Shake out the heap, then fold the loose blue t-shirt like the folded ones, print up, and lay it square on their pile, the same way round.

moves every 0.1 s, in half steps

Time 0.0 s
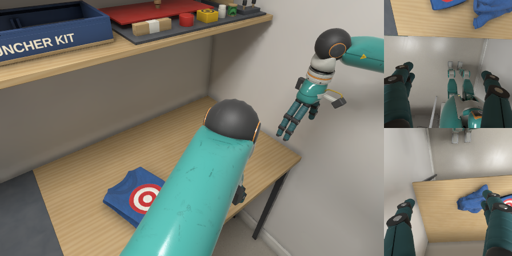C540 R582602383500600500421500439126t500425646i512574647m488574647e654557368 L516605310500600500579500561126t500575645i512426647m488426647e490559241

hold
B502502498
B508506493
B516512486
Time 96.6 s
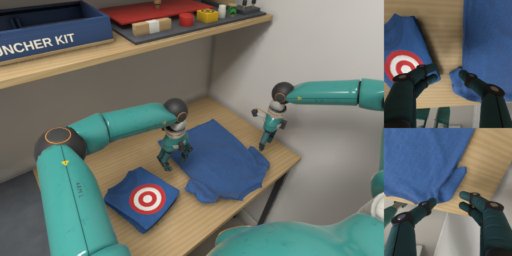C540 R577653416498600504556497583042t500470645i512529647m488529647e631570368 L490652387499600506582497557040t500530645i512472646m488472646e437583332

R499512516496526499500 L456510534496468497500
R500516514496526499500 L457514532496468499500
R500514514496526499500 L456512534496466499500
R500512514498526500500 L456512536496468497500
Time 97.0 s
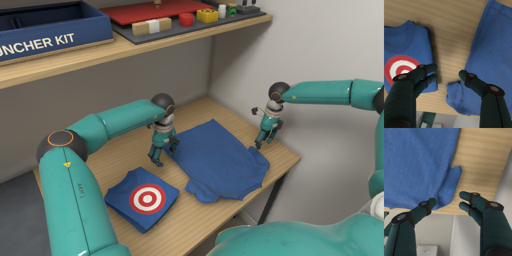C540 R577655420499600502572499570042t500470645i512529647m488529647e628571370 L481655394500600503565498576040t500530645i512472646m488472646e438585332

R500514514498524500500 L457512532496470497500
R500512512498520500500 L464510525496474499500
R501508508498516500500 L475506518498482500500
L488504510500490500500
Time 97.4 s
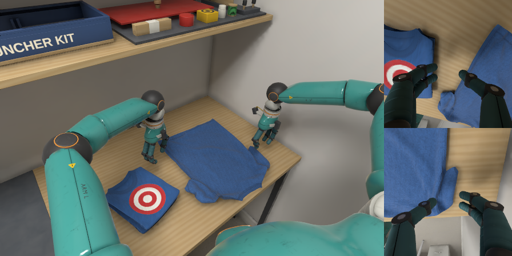C540 R577658422500600500581500559042t500470645i512529647m488529647e626573372 L474657399500600500552500586040t500530645i512472646m488472646e439587333

hold
R500500500 L500500500
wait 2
R496500499 B501500499
R494500499 B502500497
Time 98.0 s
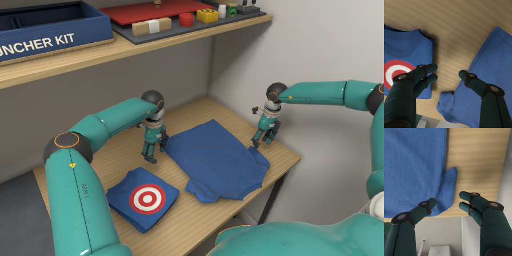C540 R577658422500600500581500559042t500470645i512529647m488529647e625573372 L474657400500600500551500586040t500530645i512472646m488472646e439588333

R490500498500498500500 B503500495
R486500496500496500500 B504499493
R483500493500496500500 B505499491
R479500493500496500500 B506499489
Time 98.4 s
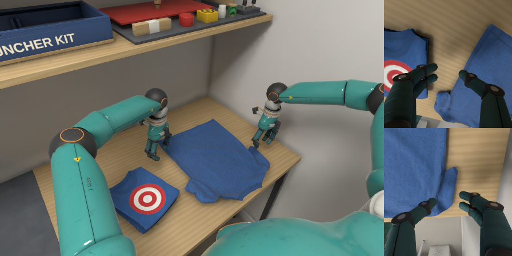C540 R577658422500600500581500559042t500470645i512529647m488529647e626573372 L477657403500600500553500585040t500530645i512472646m488472646e440587337

R475500492500494500500 B507499488
R471500491500494500500 B508499486
R469500491498494500500 B508499484
R467500489498494500500 B509499483
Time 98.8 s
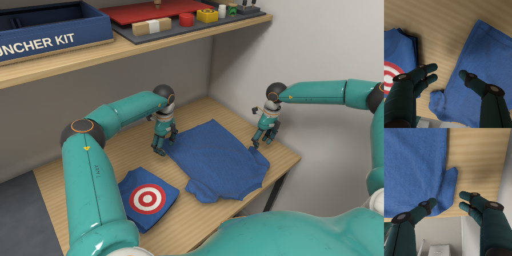C540 R577658422500600500581500559042t500470645i512529647m488529647e627573374 L482657410500600500557500582040t500530645i512472646m488472646e443587345

R466500486500492500500e479490507 B510499482
R464500486500492500500e479492507 B511499480
R459500487500492500500 B512499479
R459502487500492500500 B513499478
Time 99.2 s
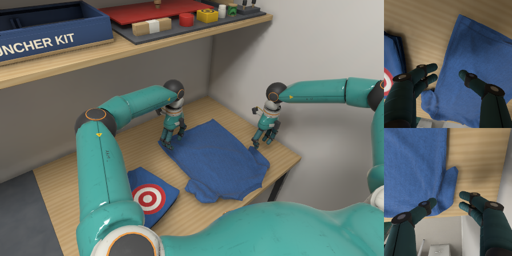C540 R577658422500600500581500559042t500470645i512529647m488529647e627572375 L490657418500600500562500579040t500530645i512472646m488472646e447587355

R456500485500490500500 B513498477
R456498485500490500500 B513498477
R456500485500490500500 B513498477
R456502485500490500500 B513498476
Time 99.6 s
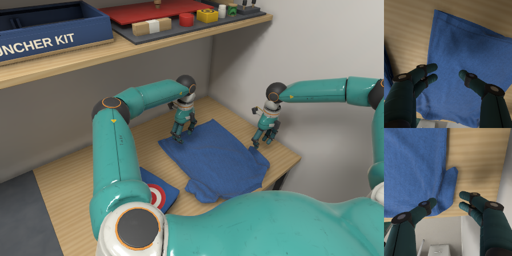C540 R577658422501600500580500560042t500470645i512529647m488529647e629572377 L500657427500600500567500574040t500530645i512472646m488472646e452587367

R454500483500490500500 B513498476
R454500483500492500500 B514499476
R454500485500492502500e474494510 B514499476
R456500487500490502500 B513499476
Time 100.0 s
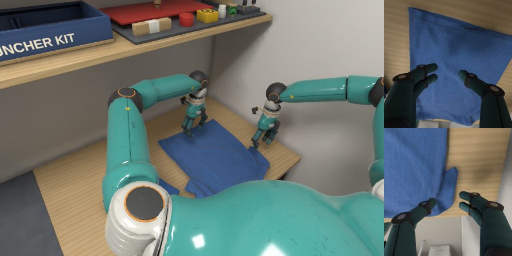C540 R577658422500600500581500559042t500470645i512529647m488529647e630571378 L510657435500600500573500569040t500530645i512472646m488472646e458587379

R458500485500490500500 B512498477
R460498484500492500500 B512498478
R462500484500492500500 B512498479
R461500488500492500500 B511499481
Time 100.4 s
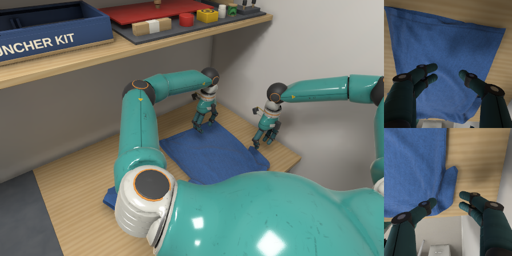C540 R577658422500600500581500559042t500470645i512529647m488529647e632571380 L521657442500600500577500564040t500530645i512472646m488472646e465587390

R463500490500492500500 B510499482
R465500488500492500500 B510499483
R472500487500494500500 B509499484
R475500490500494500500 B508499485
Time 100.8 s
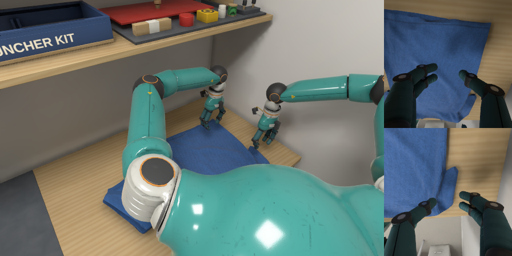C540 R577658422500600500581500559042t500470645i512529647m488529647e632571381 L529657447500600500580500560040t500530645i512472646m488472646e471588398

R477500492 B507499487
R479498493500496500500 B506499489
R483500495 B505500491
R486500496500498500500 B504500493
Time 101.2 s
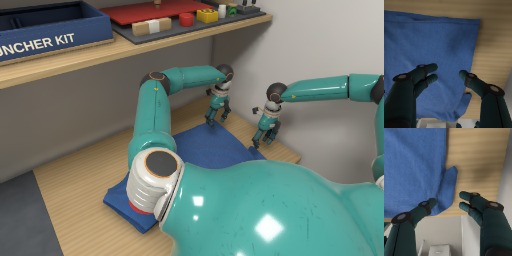C540 R577658422500600500581500559042t500470645i512529647m488529647e633571382 L534657450500600500582500557040t500530645i512472646m488472646e475588403

R490500496500498500500 B503500495
R494500497
hold
hold
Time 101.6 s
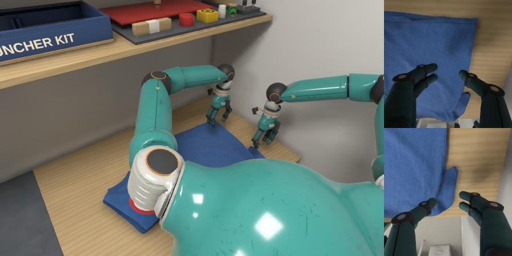C540 R577658422500600500581500559042t500470645i512529647m488529647e633571382 L535657450500600500582500557040t500530645i512472646m488472646e476588405

hold
hold
L502500502
R502502502 L507504509
R501506506500502500500 L514508516
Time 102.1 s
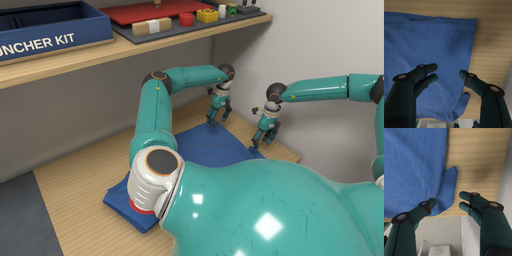C540 R577658422500600500581500559042t500470645i512529647m488529647e633571382 L536657451500600500582500557040t500530645i512472646m488472646e477588405

R503512509 L520514525
R504516511500502500500 L525518532
R504520511500502500500 L525522532500498500500
R504522511500504500500 L522526530
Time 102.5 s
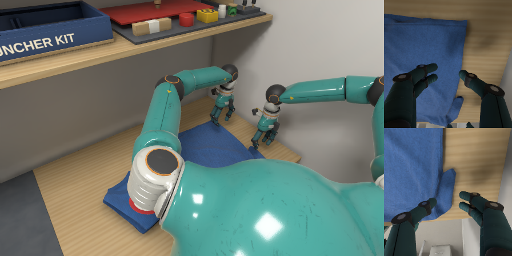C540 R578661424500600500582500558042t500470645i512529647m488529647e632574383 L541661457500600500582500557040t500530645i512472646m488472646e487592405

R503526509 L518528525
R503528507500504500500 L515530521
R503530505 L512532516502498500500
R504532503 L508534513
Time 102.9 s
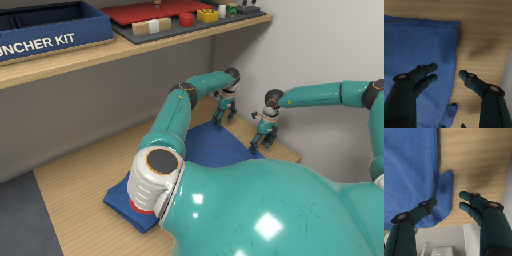C540 R578667425500600500583500555042t500470645i512529647m488529647e632578384 L544668462500600500581500558040t500530645i512472646m488472646e497597404

R502536502 L506538511
R502540500 L505540509
R502536500 L503536505
R500526500 L502524502
